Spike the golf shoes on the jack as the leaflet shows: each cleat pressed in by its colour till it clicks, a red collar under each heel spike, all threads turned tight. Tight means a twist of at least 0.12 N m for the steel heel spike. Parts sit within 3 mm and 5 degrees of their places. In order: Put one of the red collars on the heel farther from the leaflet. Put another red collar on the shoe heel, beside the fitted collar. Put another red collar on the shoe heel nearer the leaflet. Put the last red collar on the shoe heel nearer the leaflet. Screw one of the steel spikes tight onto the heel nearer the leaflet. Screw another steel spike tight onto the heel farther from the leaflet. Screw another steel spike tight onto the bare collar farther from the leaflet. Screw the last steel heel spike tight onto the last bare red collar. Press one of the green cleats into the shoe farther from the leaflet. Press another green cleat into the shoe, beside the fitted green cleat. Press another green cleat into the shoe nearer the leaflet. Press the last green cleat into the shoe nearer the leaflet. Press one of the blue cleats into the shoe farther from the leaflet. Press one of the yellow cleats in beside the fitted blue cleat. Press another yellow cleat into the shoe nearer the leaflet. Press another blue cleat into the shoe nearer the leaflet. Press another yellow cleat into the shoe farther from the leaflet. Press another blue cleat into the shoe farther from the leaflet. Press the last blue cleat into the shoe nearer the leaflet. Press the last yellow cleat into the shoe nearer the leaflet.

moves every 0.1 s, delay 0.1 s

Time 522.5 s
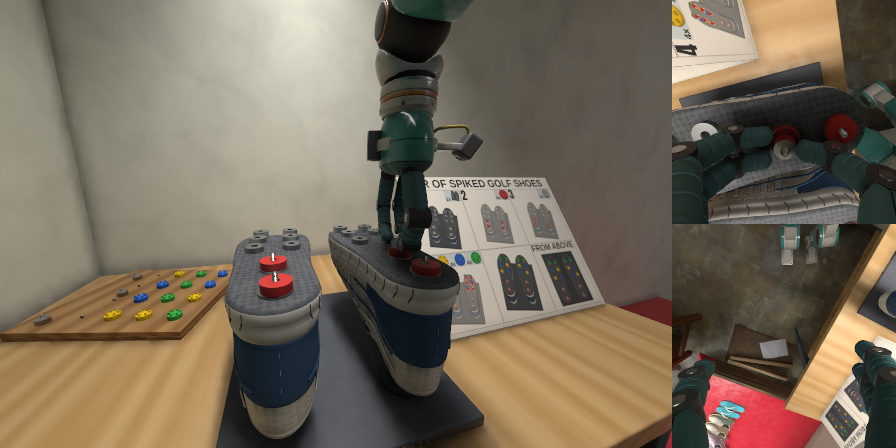C511 R579476257499600500430500572126t500425646i512574647m488574647e607450196 L518517321500600500498500400019t500519630i512483631m488483631e523442248 E546511

L500500500500501500500i500505500m500505500
L500500500500502500500i500505500m500505500
L500500500500504500500i500505500m500505500
L500500500500507500500i500505500m500505500
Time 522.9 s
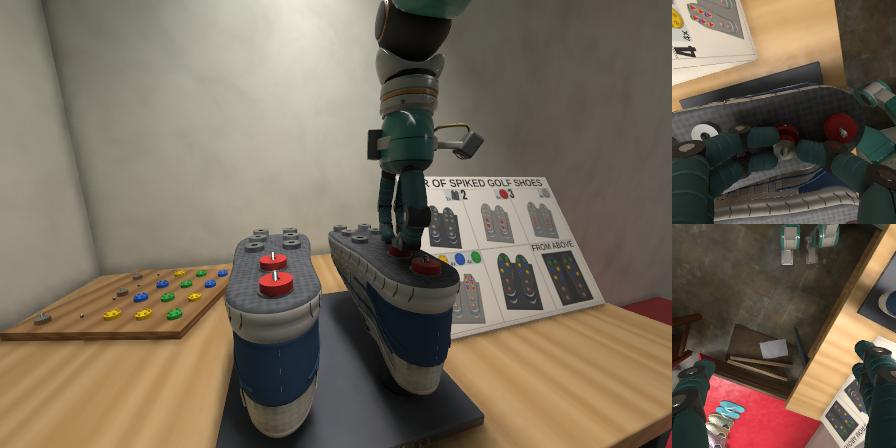C511 R579475257499600500430500572126t500425646i512574647m488574647e607450196 L518517321500600500494500400012t500519630i512489631m488489631e523441248 E546511

L500500500500515500500i500501500m500501500
L500500500500525500500t500496498i500501498m500502498e498493502
L500500500500540500500t500494497i500503497m500503497
L500500500500551500500e497490502
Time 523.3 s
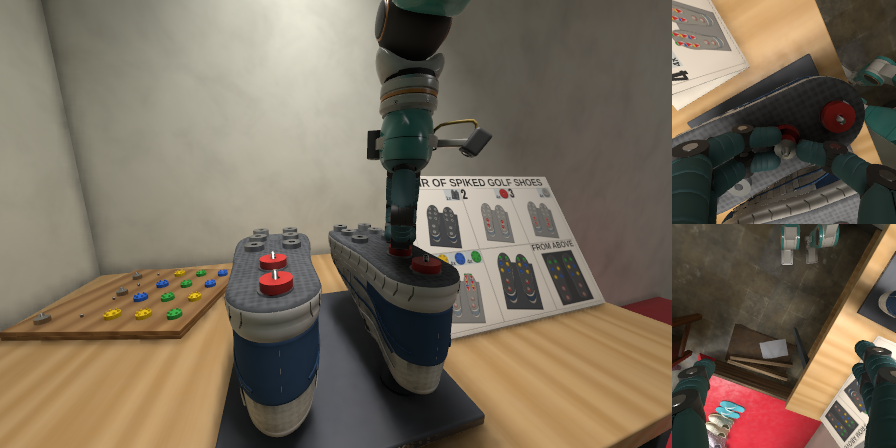C511 R580475257499600500430500572126t500425646i512574647m488574647e607450196 L518517321500600500466500406011t500518630i512489631m488490631e523439249 E546511

L500500500500556500500i500504498
L500500500500557500500t500495497i500505497m500504498
L500500500500558500500t500494497i500506497e499497501
L500500500500558500500e500500500
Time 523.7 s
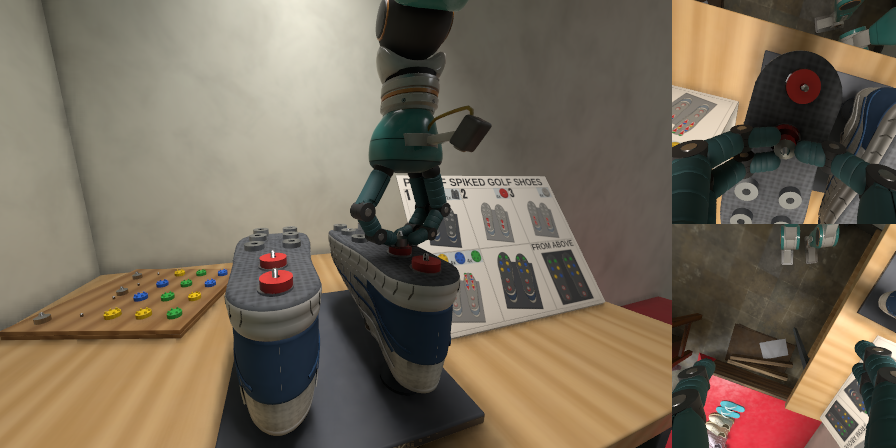C511 R579475257499600500430500572126t500425646i512574647m488574647e607450196 L518517321500600500407500463010t500517629i512489631m488490630e522435249 E546511

L500500500500557500500
L500500501499557500500e501501501
L500500501499558500500
L500500501500558500500e501502499
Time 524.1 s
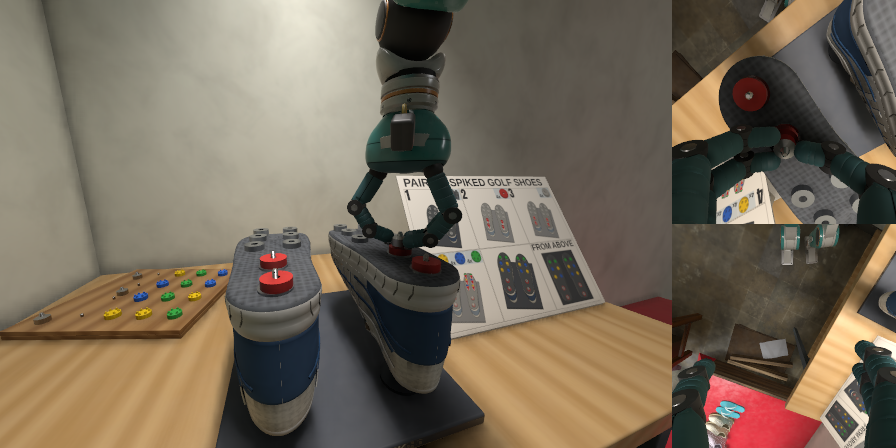C511 R580475257499600500430500572126t500425646i512574647m488574647e607450196 L518517321500600499412501547010t500517629i512489631m488490631e522435250 E546511

L500500501500557500500
L500500501500557500500e501502499
L500500501500558500500
L500500501501558500500e500500499
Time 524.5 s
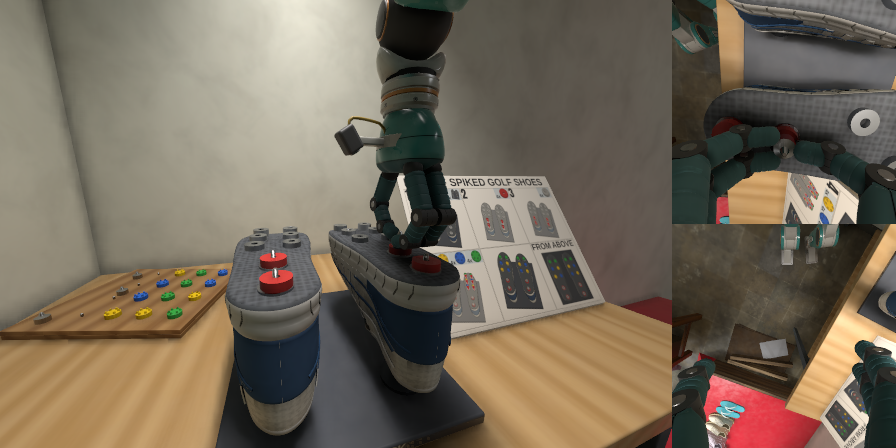C511 R579475257499600500430500572126t500425646i512574647m488574647e607450196 L518517321500600499479501598010t500516629i512488631m488490631e522435250 E546511

L500500501500557500500e500501499
L500500501500557500500e501501500
L500500502500558500500t500495498i500508495m500505497e500501500
L500500502500558499500e500499500
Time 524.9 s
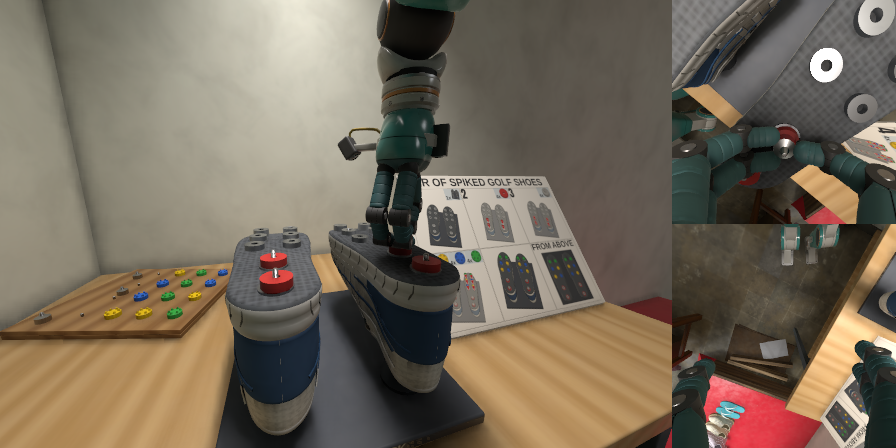C511 R579475257499600500430500572126t500425646i512574647m488574647e607450196 L518517321500600500569500572010t500516629i512488631m488489631e522435249 E546511

L500500501500557500500e500500501
L501500502500557500500e500500500
L501500502500558500500e500500501
L501500502500558499500e500499500
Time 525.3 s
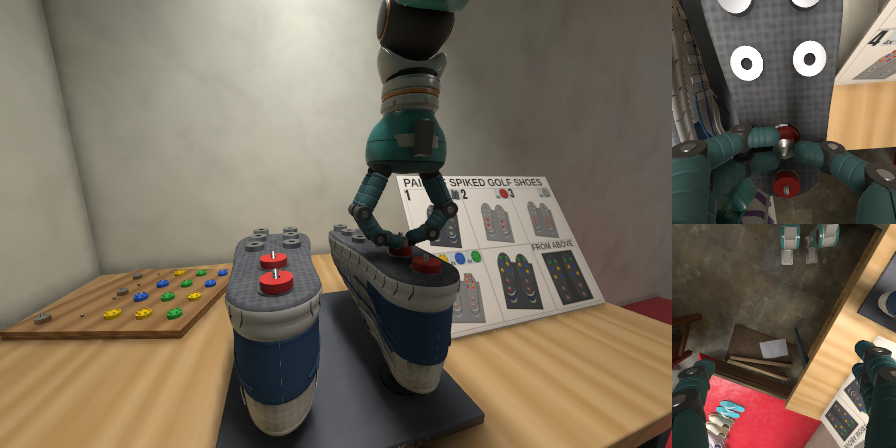C511 R580475257499600500430500572126t500425646i512574647m488574647e607450196 L518517321499600500600501505010t500516629i512488631m488490631e522435249 E546511

L501500501500557499500e500500500
L501500501500557500500e500500500
L501500501500558500500e500500501
L501500501499554500500e500499501
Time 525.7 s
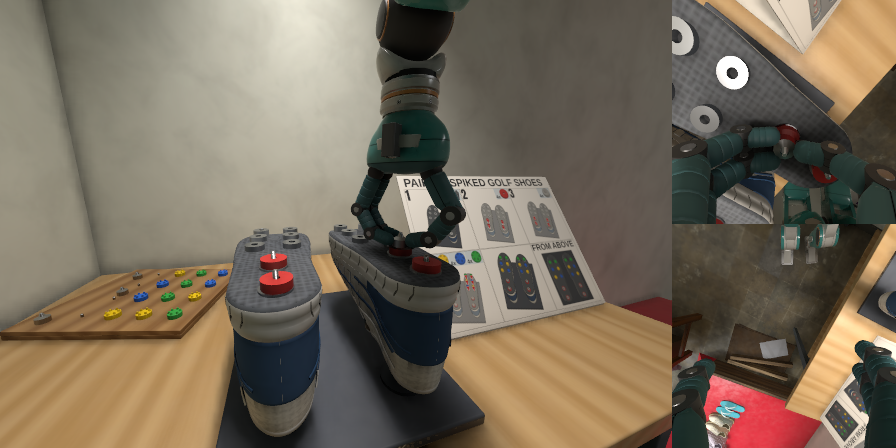C511 R579475257499600500430500572126t500425646i512574647m488574647e607450196 L518517321500600500568501427010t500516629i512489631m488490631e522436249 E546511

L501500501499533500500
L501500501500512500500
hold
hold
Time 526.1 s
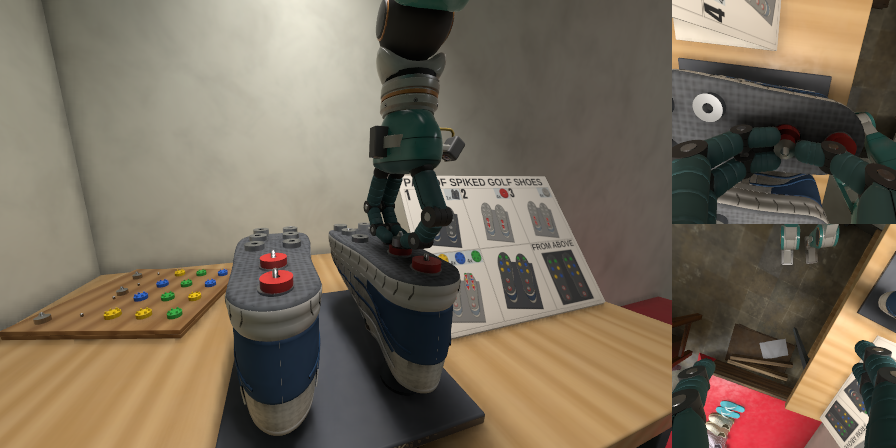C511 R579475257499600500430500572126t500425646i512574647m488574647e607450196 L518517321500600500533501406010t500517629i512489631m488490631e522435249 E546511

Lt500496498i500506497m500503498
L501499500499498499500t500499499i500502499m500501499
L501499500500493499500t500501500i500499500m500499500
L501500500500485500500t500502500i500498500m500498500
L501500500500467500500t500503500i500496500m500496500
